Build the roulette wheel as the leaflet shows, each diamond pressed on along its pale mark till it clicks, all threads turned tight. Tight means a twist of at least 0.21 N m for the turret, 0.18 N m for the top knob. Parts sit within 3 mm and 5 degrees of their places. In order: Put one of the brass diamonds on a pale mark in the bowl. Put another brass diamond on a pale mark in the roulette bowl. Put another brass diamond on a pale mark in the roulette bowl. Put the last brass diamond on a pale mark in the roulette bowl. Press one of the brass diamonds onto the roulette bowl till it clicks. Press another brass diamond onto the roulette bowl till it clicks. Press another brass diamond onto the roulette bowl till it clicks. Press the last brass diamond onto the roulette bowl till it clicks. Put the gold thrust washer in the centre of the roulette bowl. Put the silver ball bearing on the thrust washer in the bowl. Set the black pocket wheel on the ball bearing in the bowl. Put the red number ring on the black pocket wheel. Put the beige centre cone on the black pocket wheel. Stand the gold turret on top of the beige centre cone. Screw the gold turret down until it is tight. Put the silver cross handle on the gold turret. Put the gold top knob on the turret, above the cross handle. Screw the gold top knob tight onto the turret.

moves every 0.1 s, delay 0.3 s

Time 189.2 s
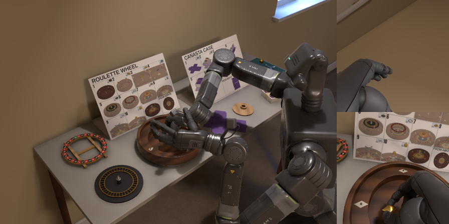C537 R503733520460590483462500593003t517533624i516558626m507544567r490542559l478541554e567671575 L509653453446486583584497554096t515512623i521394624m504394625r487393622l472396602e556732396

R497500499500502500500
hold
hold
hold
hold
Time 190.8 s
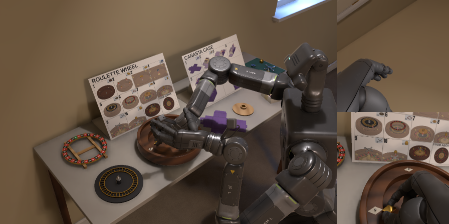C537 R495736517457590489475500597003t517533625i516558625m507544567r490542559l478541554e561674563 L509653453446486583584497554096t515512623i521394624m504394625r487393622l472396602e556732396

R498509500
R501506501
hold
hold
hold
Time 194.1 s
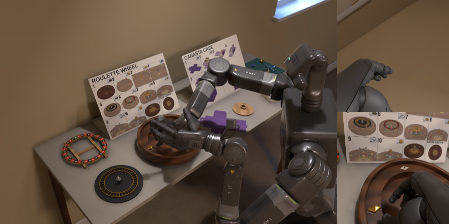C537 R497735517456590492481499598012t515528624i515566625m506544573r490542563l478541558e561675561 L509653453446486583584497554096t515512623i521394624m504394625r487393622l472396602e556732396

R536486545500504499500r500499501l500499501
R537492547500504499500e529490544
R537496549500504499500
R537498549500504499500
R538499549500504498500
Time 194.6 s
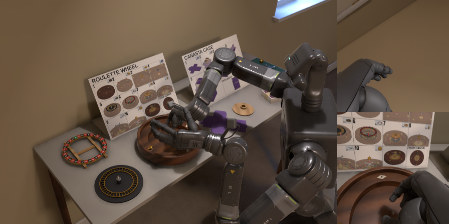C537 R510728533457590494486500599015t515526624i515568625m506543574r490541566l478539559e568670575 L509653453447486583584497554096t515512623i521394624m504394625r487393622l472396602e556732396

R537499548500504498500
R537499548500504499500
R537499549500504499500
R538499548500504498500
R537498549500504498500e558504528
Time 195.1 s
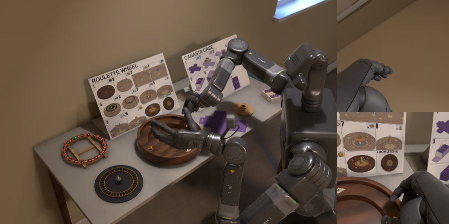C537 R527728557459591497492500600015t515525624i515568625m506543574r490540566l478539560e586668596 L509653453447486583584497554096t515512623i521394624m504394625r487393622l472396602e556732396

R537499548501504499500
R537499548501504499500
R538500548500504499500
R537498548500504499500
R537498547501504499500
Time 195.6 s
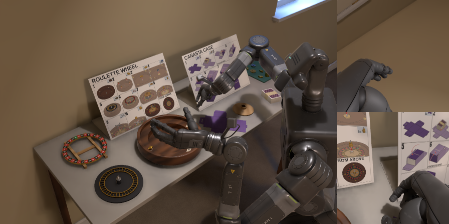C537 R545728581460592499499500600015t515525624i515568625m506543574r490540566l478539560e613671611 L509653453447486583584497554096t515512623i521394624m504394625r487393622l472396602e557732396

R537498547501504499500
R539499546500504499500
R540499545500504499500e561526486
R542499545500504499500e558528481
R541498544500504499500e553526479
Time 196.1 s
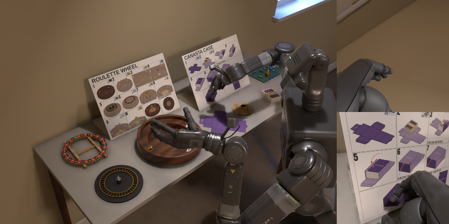C537 R563728604462592502505500600015t515525624i515568625m506543574r490540566l478539560e646681616 L509653453447486583584497554096t515512623i521394624m504394625r487393622l472396602e557732396

R543498543500505499500e548523476
R543499540501504499500e542519475
R544498540501504499500e538517474
R545499540500504498500e532513476
R544498540500504499500e528510477
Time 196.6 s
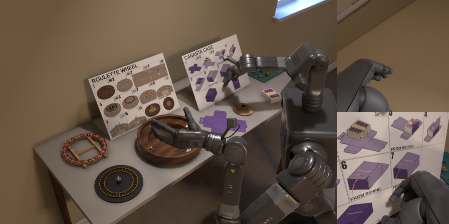C537 R583728626464593504512501599015t515525624i515568625m506543574r490540566l478539560e674693607 L509653453447486583584497554096t515512623i521394624m504394625r487393622l472396602e556732396

R544499540500504499500e523509479
R544498541501504499500e519508481
R544499540500505499500e515504485
R544499540500505499500e513503487
R544498540500504499500e510501490
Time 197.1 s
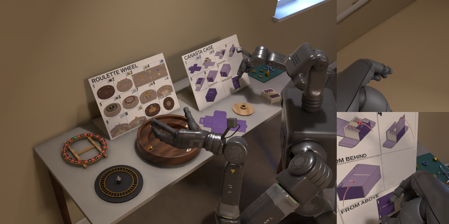C537 R605727647465594505518501598015t515525624i515568625m506543574r490540566l478539560e689699595 L509653453447486583584497554096t515512623i521394624m504394625r487393622l472396602e556732396

R544498540501504499500e508500492
R544498540501504499500e504499496
R544499540500504498500e501497500
R544499541500504499500e497498504
R543502541500504499500e496497505
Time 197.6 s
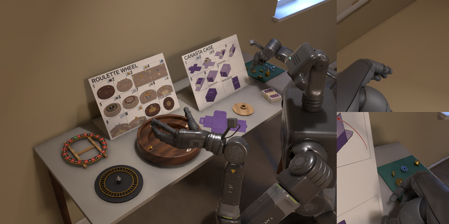C537 R627727667467594508525501597015t515525624i515568625m506543574r490540566l478539560e695701589 L510653453447486583584497554096t515512623i521394624m504394625r487393622l472396602e556732396

R541504540501504499500e494497507
R538509538501504498500e491498509
R534514534501504498500e489499511
R525515526500504499500e489501510
R517512518e492501506
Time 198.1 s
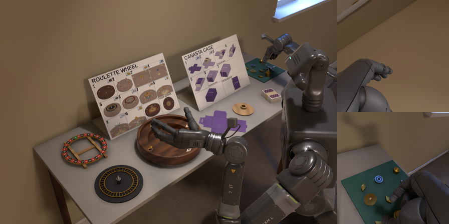C537 R648729687469595509531501595015t515525624i515568625m506543574r490540566l478539560e694699591 L510653453447486583584498554096t515512623i521394624m504394625r487393622l472396602e556732396

R507506509
hold
hold
hold
R499499499
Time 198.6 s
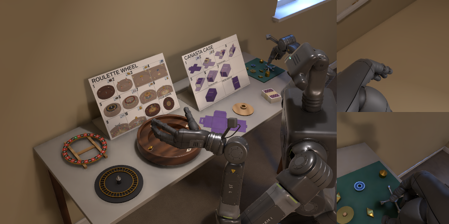C537 R658735697470595510535501594015t515525624i515568625m506543574r490540566l478539560e690699595 L510653453447486583584497554096t515512623i521394624m504394625r487393622l472396602e557732396

hold
R497499498
R497499498
hold
hold
R495507500
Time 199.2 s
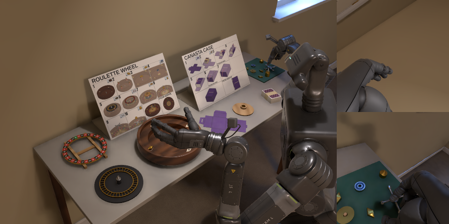C537 R657735697471595510535501594015t515525624i515568625m506543574r490540566l478539560e690699595 L510653453446486583584497554096t515512623i521394624m504394625r487393622l472396602e557732396

R490515502501499499500
R485523504501498499500
R484525505
R486524504500498500500e491508504
R490521502
R494516501
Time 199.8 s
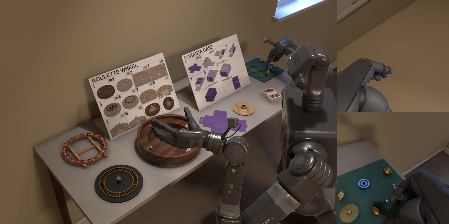C537 R654740698471595511534500594015t515525624i515568625m506543574r490540566l478539560e689700596 L510653453447486583584497554096t515512623i521394624m504394625r487393622l472396602e557732396

R497512500
R499506499
hold
hold
hold
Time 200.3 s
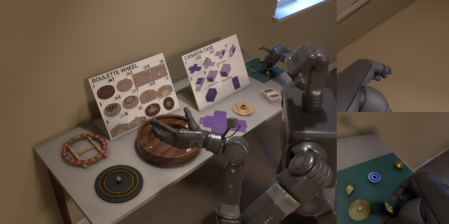C537 R650750699471595510532500595015t515525624i515568625m506543574r490540566l478539560e686703597 L510653453447486583584497554096t515512623i521394624m504394625r487393622l472396602e556732396

Rt500504500i500495500
hold
Rt500505500i500495500
Rt500505500i500495500
Rt499505500i500495500
Rt499506500i500494500
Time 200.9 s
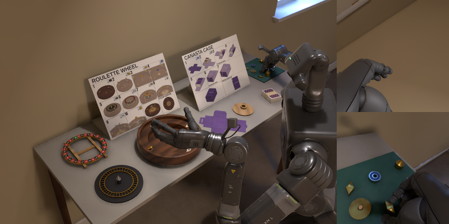C537 R650751699471595510532500595011t515528625i516564626m506543574r490540566l478539560e686703597 L510653453446486583584497554096t515512623i521394624m504394625r487393622l472396602e556732396

Rt499506500i500494500
Rt500507499i501494500
Rt500506498i501496498
Rt500510497i501492497m500500498r500500498l501501498
Rt501514495i502488495m500500497r500500497
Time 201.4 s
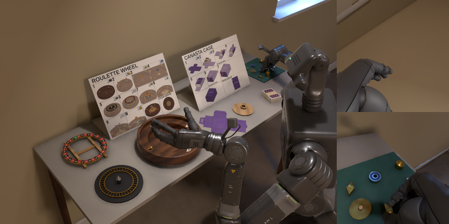C537 R650751699471595510532500595004t515532626i516558626m506543574r490540566l478539560e686703597 L510653453446486583584497554096t515512623i521394624m504394625r487393622l472396602e556732396

Rm500500497r500500497l501501497
R499495499t500514496i502488496m500500497r500500497
R498486497m500500497r500500497l500500498
R494473491501501500500t501512497i502490497m500500497r500500497l500500498e507496496
R490462483501502500500t501508498i501492497m500500497r500500497l500500498e511495492
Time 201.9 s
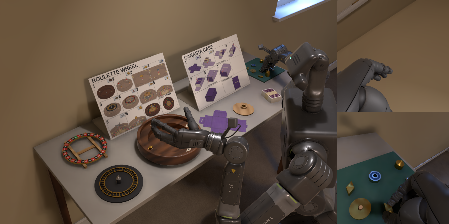C537 R650751699471595510532500595002t516533625i516557626m506544571r490541563l479540557e686703597 L510653453447486583584497554096t515512623i521394624m504394625r487393622l472396602e556732396

R484457474500503500500t501506499i501493498m500500497r500501498l500501498e512495491
R477458467500504500500t501508498i501492497m500500497e510495493
R470468462500504500500t501510497i501491497l500501499e508497494
R465477458500503500500t502511497i502490497m500501498r500501499l500501499e506496496
R462487456499503500500t502512496i502489496m500501498r500501498l500501498e504498497
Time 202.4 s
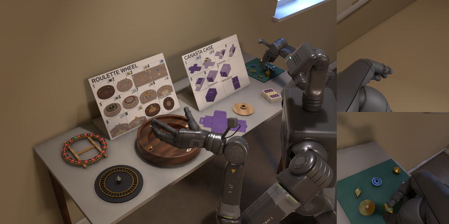C537 R646736692471595511535499594003t515533625i516558626m506544567r490541559l478541553e689701595 L510653453447486583584498554096t515512623i521394624m504394625r487393622l472396602e557732396

R459493454499503500500t501513496i502487495
R458498454499503500500t501513496r499501498e497499503
R458500454499503500500m500500499e494500506
R458500454499503500500e489500510
R458500454499503500500e484498514
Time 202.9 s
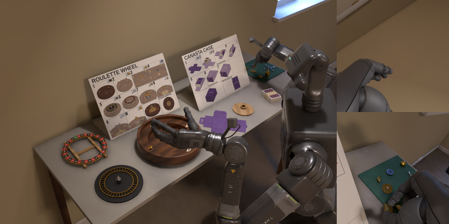C537 R629728672472595514541499591003t515533625i516557626m506545564r490542557l478542551e692699593 L510653453446486583584497554096t515512623i521394624m504394625r487393622l472396602e556732396

R457499454499503500500e479494518
R458500454500503500500e477490520
R459500454500503500500e470486523
R459500454499503500500e465479525
R459499454499503500500
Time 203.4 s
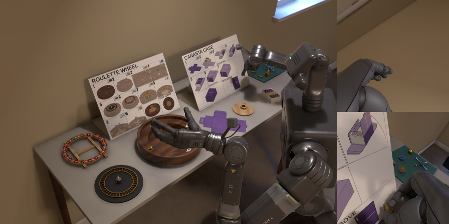C537 R609728650473595515546499589003t515533625i516557626m506545563r490543556l478542551e687698598 L510653453446486583584497554096t515512623i521394624m504394625r487393622l472396602e557732396

R459499455499503500500
R460500454499503500500t502511497i502489497
R461500452499503500500t502510497i502490497
R463499451500503500500t502511497i502489496
R465499449500504500500t501512496i502487495e431475511
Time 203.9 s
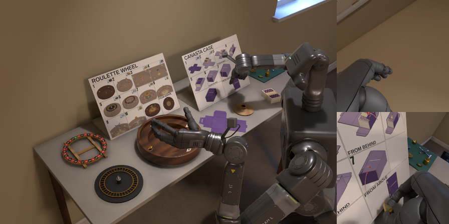C537 R590729628473595516550499586003t515533625i516557626m506545563r490543556l478542551e669689609 L509653453446486583584497554096t515512623i521394624m504394625r487393622l472396602e557732396

R468499447499504500500t501513496e430468504 Le503500499
R471498446500504500500e430467497
R474499445500503500500e431469489
R476499443499503500500e430472482
R478499442499503500500e431466474
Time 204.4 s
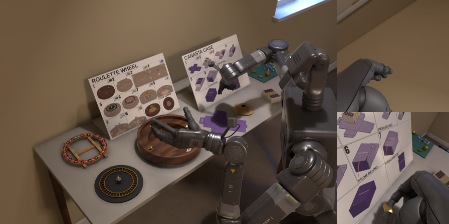C537 R573729604475595518555499583003t516533625i516557626m506545563r490543556l478542551e638677616 L509653454446486583584497554096t515512623i521394624m504394625r487393622l472396602e557732396

R479499443499504500500e434463466
R480499443499504501500e438463458
R480499443499504501500e443475456
R479498442499503500500e447490457
R480499443499503500500e452503459
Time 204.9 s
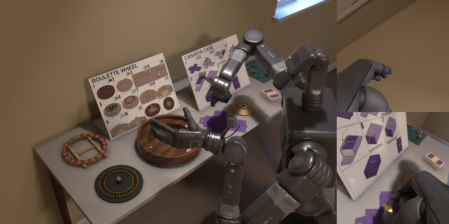C537 R562729577476595520560499580003t516533625i516557626m506545563r490543556l478542551e604661606 L509653453446486583584497554096t515512623i521394624m504394625r487393622l472396602e557732396

R480500443499503500500e456504456
R480500443499503500500
R480500443499503500500t501511497i501489496
R480499443499503501500t501513497i501488496
R480499444499503501500t501513496i502488496
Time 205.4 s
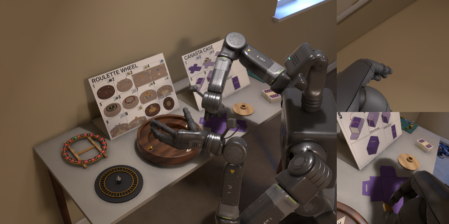C537 R552729549477595521565499576003t516533625i516557626m506545563r490543556l478542551e578656584 L509653453446486583584497554096t515512623i521394624m504394625r487393622l472396602e556732396

R480500445500503501500
R481504447500503500500i502487495
R482510451499503500500
R486516463499502500500
R490518478499502501500e491523477
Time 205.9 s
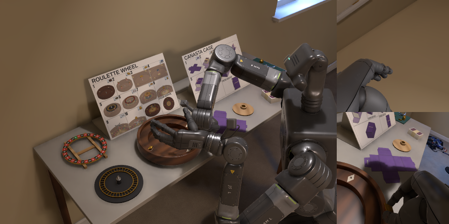C537 R542729521478595522569499572002t516534625i516557626m506545563r490543556l478542551e563659559 L509653453446486583584497554096t515512623i521394624m504394625r487393622l472396602e556732396

R495515490500501501500e495521491
Rt501510497i502491497
Rt501507498i501494498m500500501r500500501
Rm500499502r500499502l501499501
Rm500499503r500499502l501499502
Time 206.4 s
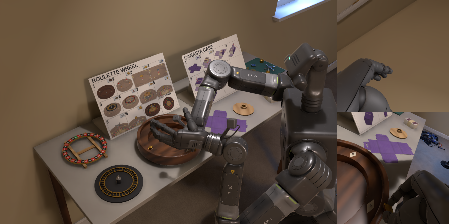C537 R536737507479595523572499570003t516533625i516557626m506545563r490543556l478542551e557668543 L509653453446486583584497554096t515512623i521394624m504394625r487393622l472396602e556732396

Ri501493498r500500502
hold
R502499502
R503499502
hold
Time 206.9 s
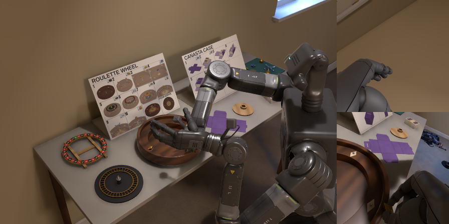C537 R536737507479595523571499570003t516533625i516558626m506544566r490542558l478541553e557669543 L509653453447486583584497554096t515512623i521394624m504394625r487393622l472396602e557732396

hold
R501499501
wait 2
R496499506e501496502
R490500512t500506499i501492498m500500501l500499501e502490502
R486502517e503486502
R486504517500501500500e502492502
